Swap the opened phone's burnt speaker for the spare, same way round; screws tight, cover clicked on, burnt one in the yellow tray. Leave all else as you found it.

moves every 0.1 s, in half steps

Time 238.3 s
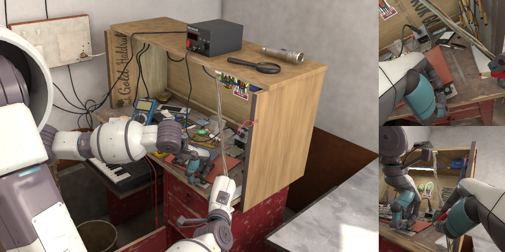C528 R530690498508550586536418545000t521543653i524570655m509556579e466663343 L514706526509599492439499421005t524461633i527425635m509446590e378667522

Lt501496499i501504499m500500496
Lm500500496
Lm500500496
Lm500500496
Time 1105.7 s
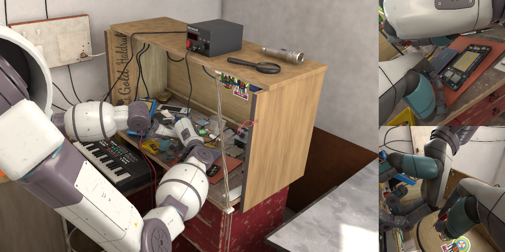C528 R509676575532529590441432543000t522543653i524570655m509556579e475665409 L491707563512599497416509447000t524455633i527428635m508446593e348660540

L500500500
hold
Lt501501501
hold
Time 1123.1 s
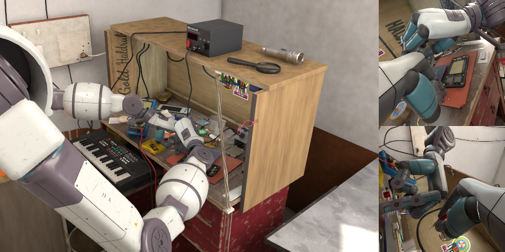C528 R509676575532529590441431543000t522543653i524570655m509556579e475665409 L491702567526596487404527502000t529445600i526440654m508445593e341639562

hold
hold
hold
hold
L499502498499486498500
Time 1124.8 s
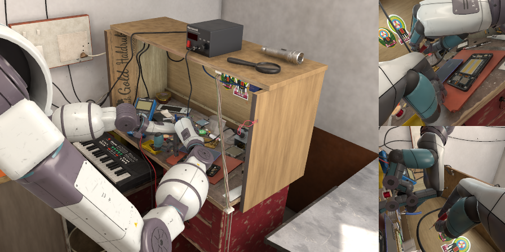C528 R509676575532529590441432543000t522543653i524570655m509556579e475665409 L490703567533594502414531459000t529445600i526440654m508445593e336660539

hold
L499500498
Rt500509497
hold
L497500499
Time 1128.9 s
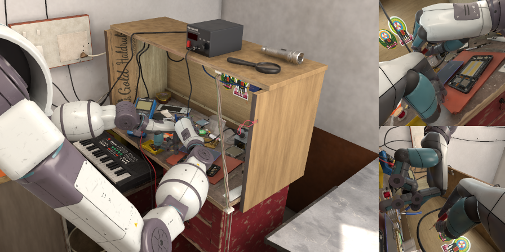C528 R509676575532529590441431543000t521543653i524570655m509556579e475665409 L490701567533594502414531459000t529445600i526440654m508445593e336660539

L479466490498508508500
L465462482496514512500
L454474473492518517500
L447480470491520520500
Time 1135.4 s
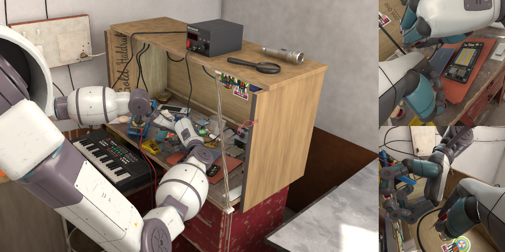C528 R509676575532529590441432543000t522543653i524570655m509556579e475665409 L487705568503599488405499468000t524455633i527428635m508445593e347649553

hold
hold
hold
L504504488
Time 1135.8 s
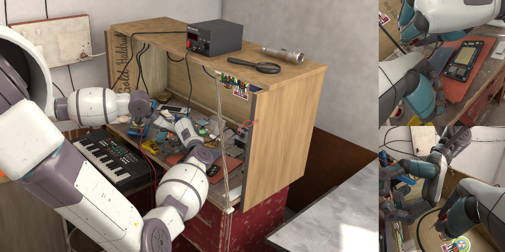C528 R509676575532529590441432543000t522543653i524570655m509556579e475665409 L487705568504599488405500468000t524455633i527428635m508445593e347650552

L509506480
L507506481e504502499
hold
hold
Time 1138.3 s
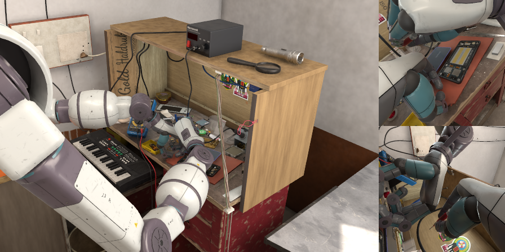C528 R509676575532529590441431543000t522543653i524570655m509556579e475666409 L489707565504599488405500468000t524455633i527428635m508445593e348650552

hold
L500500500
L501502497
hold
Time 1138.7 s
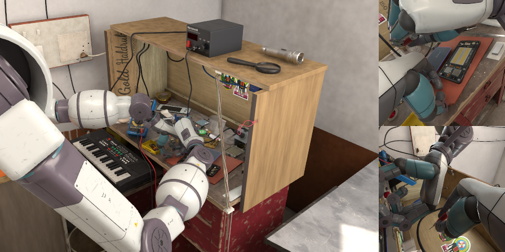C528 R509676575532529590441432543000t522543653i524570655m509556579e475666409 L489707565504599488405500468000t524455633i527428635m508445593e348650552

hold
hold
Lt500497500i500503500
Lt500495500i500505500
hold
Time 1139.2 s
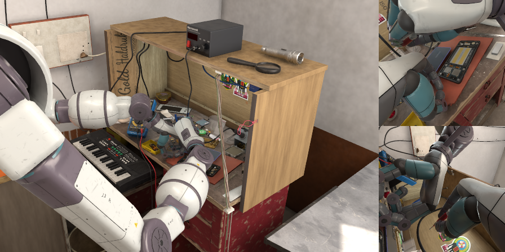C528 R509676575532529590441431543000t522543653i524570655m509556579e475666409 L489707565504599488405500468000t524452633i527431635m508445593e348650552

Lt500496500i500504500
Lt501499499i501502499m500500499
Lt501498498i501503498m500501496
Lt501498499i501502499
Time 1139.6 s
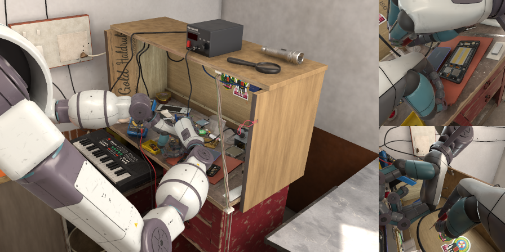C528 R509676575532529590441431543000t522543653i524570655m509556579e475666409 L489707565504599488405500468000t524450633i528433635m508446592e348650552

Lm500500496
Lt500498499i500503499m500500496
Lm500500496
Lm500500496
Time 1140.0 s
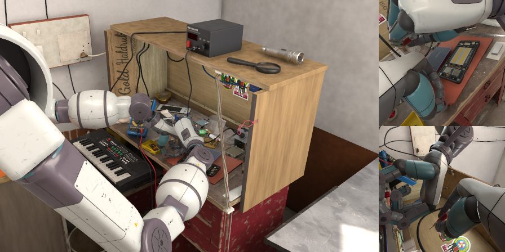C528 R509676575532529590441431543000t522543653i524570655m509556579e475666409 L489707565504599488405500468000t524450633i528434635m508446586e348650552

Li500502499
L500498500m500499498
hold
L500496500
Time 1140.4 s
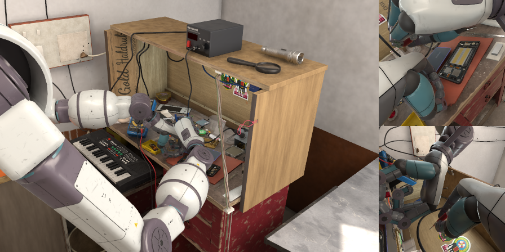C528 R509676575532529590441431543000t522543653i524570655m509556579e475666409 L489707565504599488405500468000t524450633i528434635m508445583e348650552

hold
hold
Li500501499
Lm500500501
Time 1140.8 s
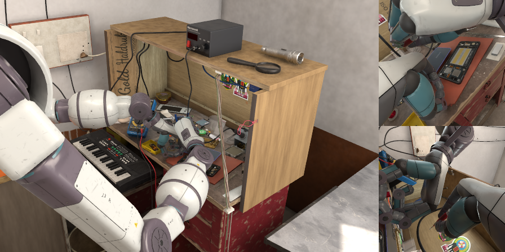C528 R509676575532529590441431543000t522543653i524570655m509556579e475666409 L489707565504599488405500468000t524450633i528434635m508445583e348650552

hold
Rt501510497i501492498 Lm500501502
hold
Lt500499500
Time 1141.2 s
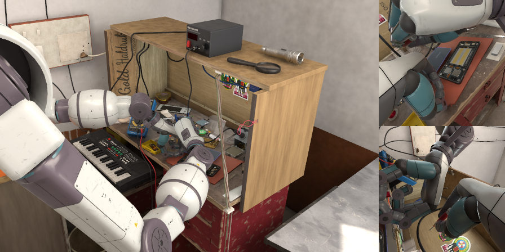C528 R509676575532529590441431543000t521544653i524571655m509556579e475666409 L489707565504599488405500468000t524450633i528433635m508446585e348650552

hold
hold
hold
hold
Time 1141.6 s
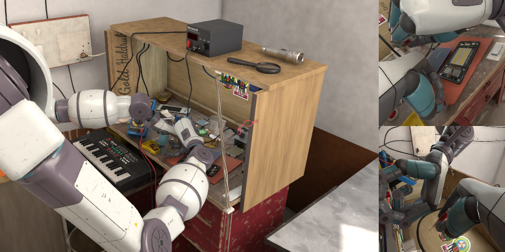C528 R509676575532529590441431543000t521544653i524571655m509556579e475666409 L489707565504599488405500468000t524450633i528433635m508446585e348650552

hold
hold
hold
hold
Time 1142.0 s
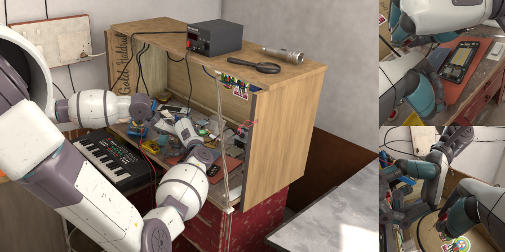C528 R509676575532529590441431543000t521544653i524571655m509556579e475666409 L489707565504599488405500468000t524450633i528433635m508446585e348650552

hold
hold
hold
hold
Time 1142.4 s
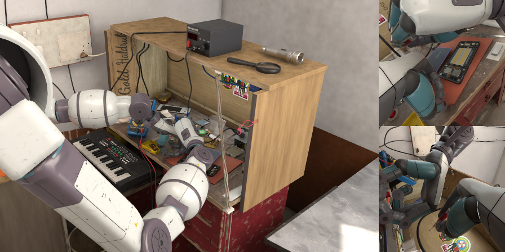C528 R509676575532529590441431543000t521544653i524571655m509556579e475666409 L489707565504599488405500468000t524450633i528433635m508446585e348650552

hold
hold
hold
hold
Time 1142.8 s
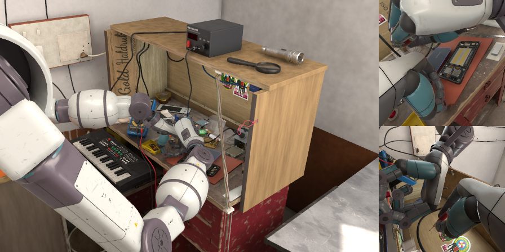C528 R509676575532529590441431543000t521544653i524571655m509556579e475666409 L489707565504599488405500468000t524450633i528433635m508446585e348650552

hold
hold
hold
hold
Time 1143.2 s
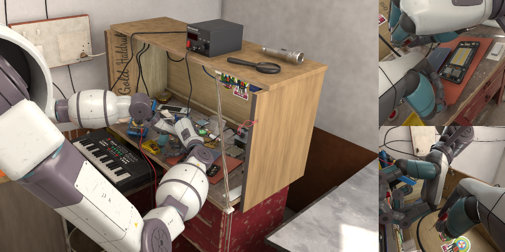C528 R509676575532529590441431543000t521544653i524571655m509556579e475666409 L489707565504599488405500468000t524450633i528433635m508446585e348650552

hold
hold
hold
hold
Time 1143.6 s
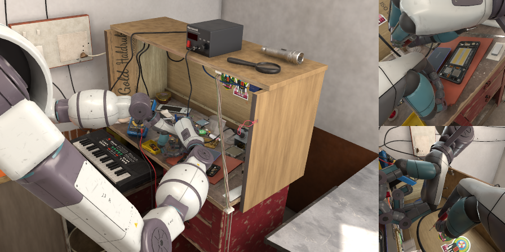C528 R509676575532529590441431543000t521544653i524571655m509556579e475666409 L489707565504599488405500468000t524450633i528433635m508446585e348650552

hold
hold
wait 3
L500498500
hold
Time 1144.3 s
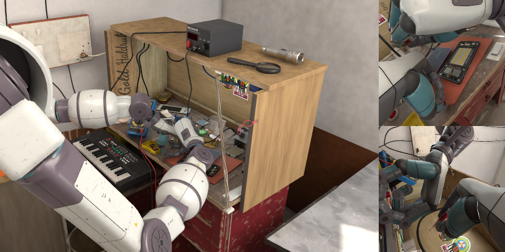C528 R509676575532529590441431543000t521544653i524571655m509556579e475666409 L489707565504599488405500468000t524450633i528433635m508446585e348650552

L500496500
hold
L501496502
Lt500498499
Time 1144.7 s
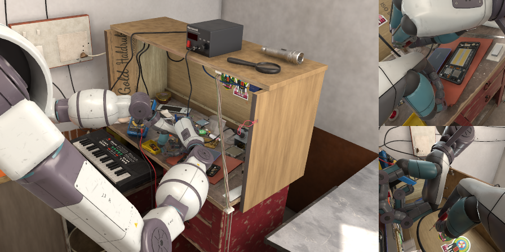C528 R509676575532529590441431543000t521544653i524571655m509556579e475666409 L489706565504599488405500468000t524450633i528433635m508446585e348650552

L500498500
hold
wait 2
L495500510
L493498522
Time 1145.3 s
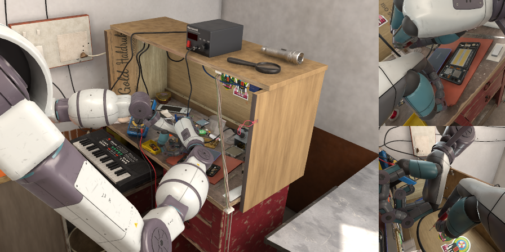C528 R509676575532529590441431543000t521544653i524571655m509556579e475666409 L488706566504599488405500468000t524450633i528433635m508446585e348650552

L490498528
L489498526
L492500517
hold
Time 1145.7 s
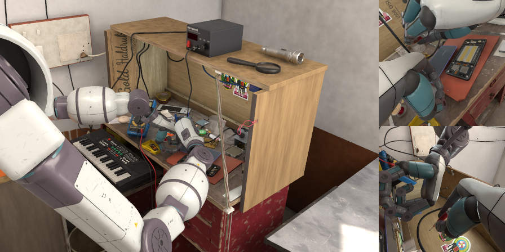C528 R509676575532529590441432543000t521544653i524571655m509556579e475666409 L486705571504599488405500468000t524450633i528433635m508446585e346648554

hold
hold
hold
L487476484501502494500t500499499
L474452467504504488500
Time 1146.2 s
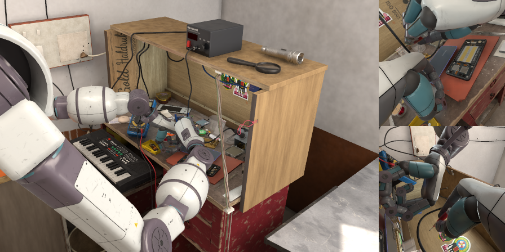C528 R509676575532529590441431543000t521544653i524571655m509556579e475666409 L486704570505599488405501469000t524450633i528433635m508446585e345648554

L461442454507508481500
L457452449507508481500
L470472465503506486500t501499500
hold
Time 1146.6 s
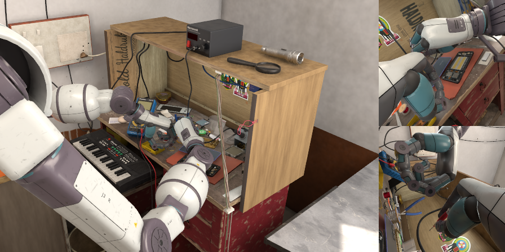C528 R509676575532529590441432543000t521544653i524571655m509556579e475666409 L479695562515599493405513473000t524450633i528433635m508446585e331648553

hold
hold
hold
hold
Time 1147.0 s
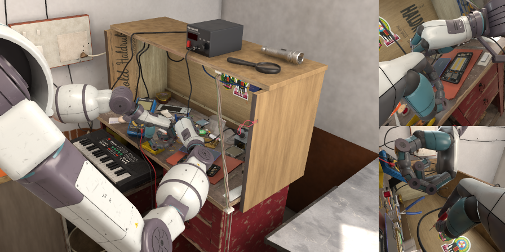C528 R509676575532529590441431543000t521544653i524571655m509556579e475666409 L479694561517598492405514474000t524451633i528433635m508446585e331648553

Lt503498500i500497502m500500501
Lt527486501i497476512m500503517
L500500500t548469493i498432510m498474558
Lt551453479i508405488m497410564
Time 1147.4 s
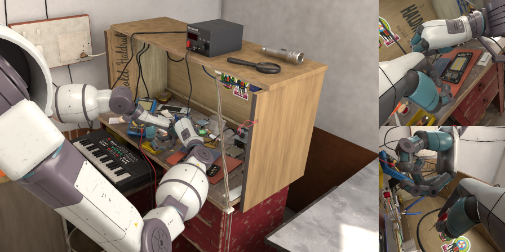C528 R509676575532529590441431543000t521544653i524571655m509556579e475666409 L479694561517598492405514474000t552438635i524403648m508447611e331648553

Lt529445465i511422474m498372523
Lt503450462i511461476m500400485
Lt488468476i505487487
Lt490488492i501500500m501491493
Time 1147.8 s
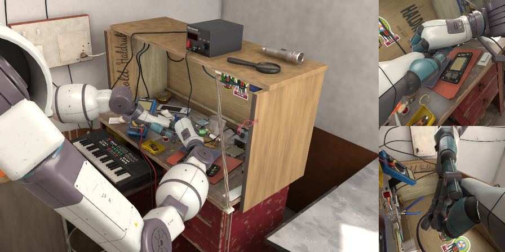C528 R509676575532529590441432543000t521544653i524571655m509556579e475665409 L479694561516598492405514474032t580376592i536327624m506319634e331648553

Lt495508506i494526521m500526516
Lt493527515i489566535m499585518
Lt481544515i491598526m501617477
Lt466554503i497581509m503590444
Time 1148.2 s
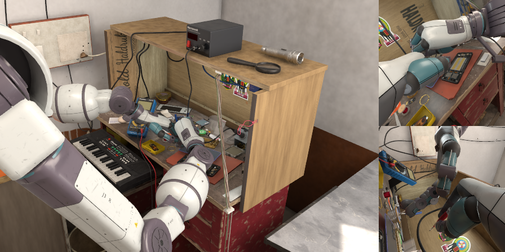C528 R509676575532529590441432543000t521544653i524571655m509556579e475666409 L479694561516598492405514474000t569391605i527372654m505381655e331648553

Lt467544494i500543497m503538447
Lt477525494
Rt502508498i502490497 Lt488509495m500501492
Lt496503497i500504499
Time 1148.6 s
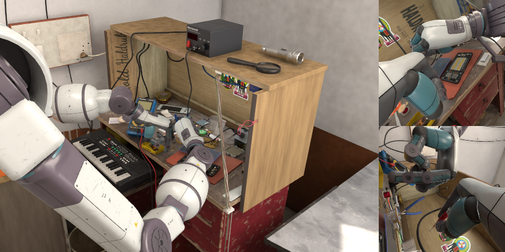C528 R509676575532529590441431543000t521544653i524571655m509556579e475666409 L479694561517598492405514474000t532441602i525434655m509445595e331648553

L508504505502496496500t497504498i501506499
L521510517505488490500
L531516525506482484500i501504499
L536518529507480481500
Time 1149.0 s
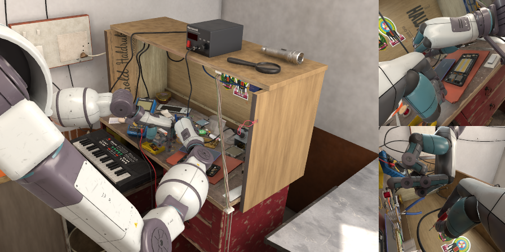C528 R509676575532529590441431543000t521543653i525570655m509556579e475666409 L483696564523597495408520468000t530445600i526439654m508446593e332651549

L532520524508482483500
L523528521506486487500
L513528513503490491500
hold
